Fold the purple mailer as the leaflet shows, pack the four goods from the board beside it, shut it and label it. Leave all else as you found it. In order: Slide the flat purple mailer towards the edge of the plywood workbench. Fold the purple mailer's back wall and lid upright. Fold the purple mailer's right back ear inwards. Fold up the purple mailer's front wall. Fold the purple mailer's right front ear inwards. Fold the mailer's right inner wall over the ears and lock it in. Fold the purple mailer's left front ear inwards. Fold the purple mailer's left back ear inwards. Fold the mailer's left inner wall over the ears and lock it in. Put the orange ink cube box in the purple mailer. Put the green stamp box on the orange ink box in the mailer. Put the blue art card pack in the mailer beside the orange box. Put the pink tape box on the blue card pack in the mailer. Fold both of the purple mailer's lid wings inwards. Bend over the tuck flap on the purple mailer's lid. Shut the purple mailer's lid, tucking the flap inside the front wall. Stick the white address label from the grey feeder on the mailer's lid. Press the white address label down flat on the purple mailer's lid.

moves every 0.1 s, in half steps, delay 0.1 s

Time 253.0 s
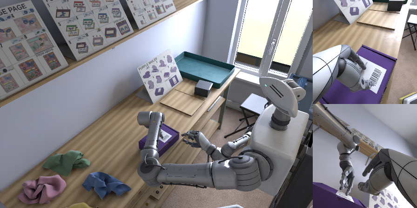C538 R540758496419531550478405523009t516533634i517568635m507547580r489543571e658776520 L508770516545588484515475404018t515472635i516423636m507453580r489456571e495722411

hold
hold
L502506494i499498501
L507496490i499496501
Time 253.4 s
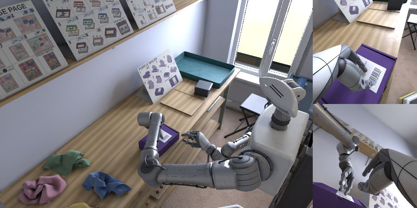C538 R540758496419531550478405523009t516533634i517568635m507547580r489543571e658777520 L508771516545588484515475404014t515472635i517431634m507453580r489456571e496723411

L511486487
L521482479i499496501e491490483
L528484474
L532498472i500499500
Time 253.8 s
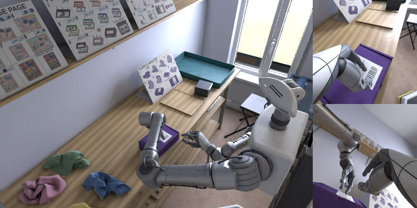C538 R540758496419531550478405523009t516533634i517568635m507547580r489543571e658777520 L510769513545588483515474405016t515472635i516427636m507453580r489456571e494722409

L530510476
L519516485
L508518493
L502516498
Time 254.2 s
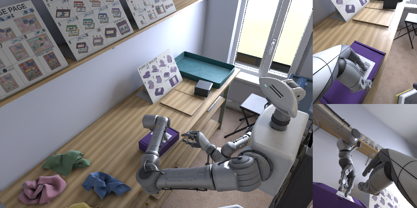C538 R540758496419531550478405523009t516533634i517568635m507547580r489543571e658777520 L515771509545588483515474405016t515472635i516427635m507453580r489456571e494724404

L502514496
hold
Li499496501
hold
Li499495502
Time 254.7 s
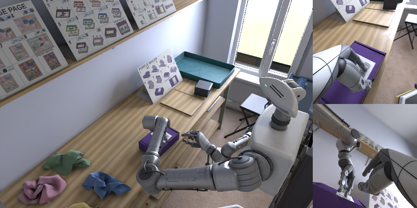C538 R540758496419531550478405523009t516533634i517568635m507547580r489543571e658777520 L515771509545588484515475404015t515472635i517429635m507453580r489456571e494724404

hold
Li498494502
Li498493501
hold
Li498492501
hold
R500498498 Li498491502
R500498496
hold
Li498490502
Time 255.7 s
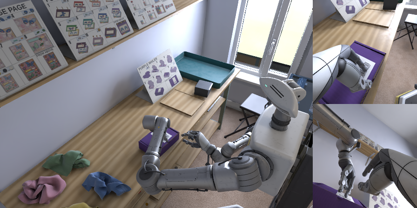C538 R540758496419531550478405523009t516533634i517568635m507547580r489543571e657777520 L515771509545588484515475404015t515472635i517429635m507453580r489456571e494724404

hold
Li497489501
L502506496
L502496496i497488501
L494484506
L479474519
L464474534i499496500
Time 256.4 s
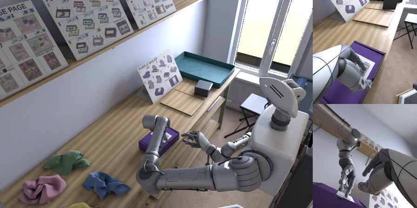C538 R540758496419531550478405523009t516533634i517568635m507547580r489543571e657777520 L515770509545588483515474404019t515472635i515421636m507453580r489456571e494723404

L447482547i501506499
L443494550i502509499
L449504547
L464514532
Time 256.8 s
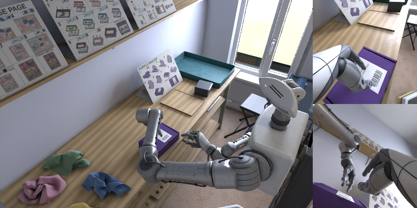C538 R540758496419531550478405523009t516533634i517568635m507547580r489543571e657777520 L505766518546587483514473405018t515472635i516422636m507453580r489456571e495719414

R502498498 L481520515i500502500
L494522504
L500518498
L502514496
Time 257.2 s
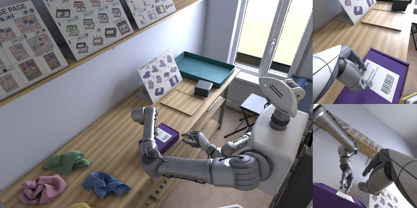C538 R540758496419531550478405523009t516533634i517568635m507547580r489543571e658777520 L500770523545587483514474404016t515472635i517428635m507453580r489456571e497719420

Li499498500
hold
L502512494i499496501
hold
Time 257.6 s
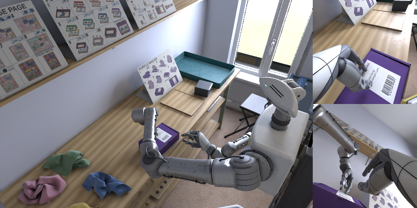C538 R540758496419531550478405523009t516533634i517568635m507547580r489543571e658777520 L499770523545588484515475404015t515472635i517429634m507453580r489456571e497719420

Li498495502
Li498494502
hold
Li498493501
Rt499495500i499505500 L503500492t500502499i498490501
Rt499492500i500508500 L501478490t499505500i498486501
Rt499491500i500509500 L498460474500496502500t499508499i498481500
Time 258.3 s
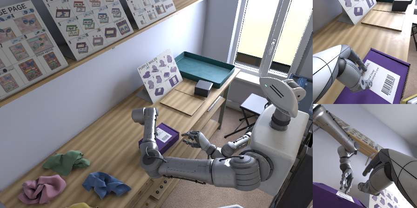C538 R540758496419531550478405523013t515530634i516571635m507547580r489543571e657777520 L500770522545588483514475404017t515473634i516426635m507453580r489456571e497719420

L493448445504494504500t499510500i500487499e470482434
L489452417508492505500t498510500i501494500e466490404
L486458403508492505500i501500500e471492392
L484462401508492506500
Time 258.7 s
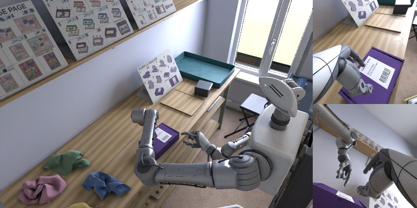C538 R540758495419531550478405523024t514523634i516578635m507547580r489543571e658777520 L497760508542590490521479404038t513485634i516410636m507453580r489456571e491716401

L484464403508492506500
L484464403508492506500
L486464403508492505500
L486464401508492505500
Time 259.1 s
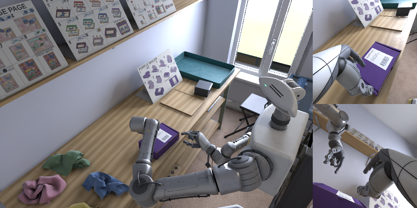C538 R540758496419531550478405523024t514523634i516578635m507547580r489543571e658776520 L494754492538592497527486405038t512486634i516411635m507453580r489456571e489715384

L486464401508492505500
L489470423506494504500
L495484460
hold
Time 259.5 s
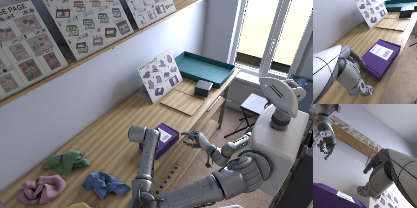C538 R540758495419531550478405523024t514523634i516578635m507547580r489543571e658776520 L491747474534594504532492406038t512486634i516411635m507453580r489456571e490711361

hold
hold
hold
hold
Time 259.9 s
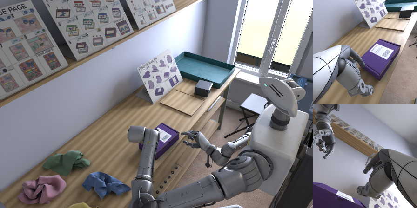C538 R540758496419531550478405523024t514523634i516578635m507547580r489543571e658776520 L491747474535594503532491406038t512486634i516411635m507453580r489456571e490711361

R504498498 L504496498
R504498500
R504498500
hold
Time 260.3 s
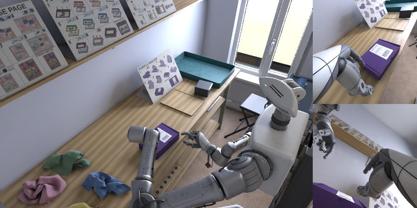C538 R540758495419531550478405523024t514523634i516578635m507547580r489543571e658776520 L491747474535594503532491406038t512486634i516411635m507453580r489456571e490711361

hold
hold
hold
hold
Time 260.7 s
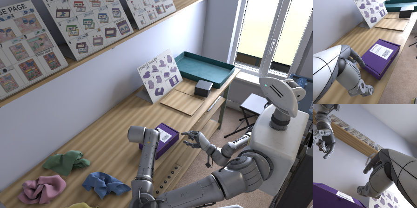C538 R540758495419531550478405523024t514523634i516578635m507547580r489543571e658776520 L491747474535594503532491406038t512486634i516411635m507453580r489456571e490711361

hold
hold
hold
hold
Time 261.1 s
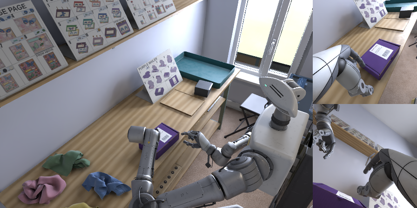C538 R540758495419531550478405523024t514523634i516578635m507547580r489543571e658776520 L491747474535594503532491406038t512486634i516411635m507453580r489456571e490711361

done
